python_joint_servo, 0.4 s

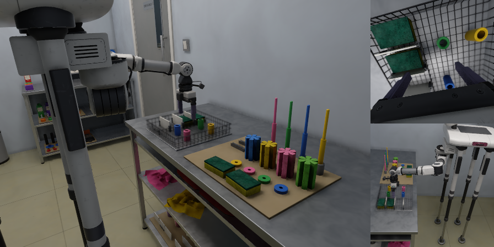R joints -81 102 100 95 79 79 -13, 686 303 91, 0 1 -100, 1 -100 -1, 110. Torso joints 628. Base. Camera 66 -739 471, 47 81 -33, 85 -52 -5
arm.servo_j([-1.408, 1.778, 1.749, 1.661, 1.384, 1.375, -0.230])
arm.gripper.move(0.110)
torso.move(0.628)
base.move(0.000, 0.000, 0.000)

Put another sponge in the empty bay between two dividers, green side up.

arm.servo_j([-1.408, 1.812, 1.724, 1.966, 1.404, 1.342, -0.547])
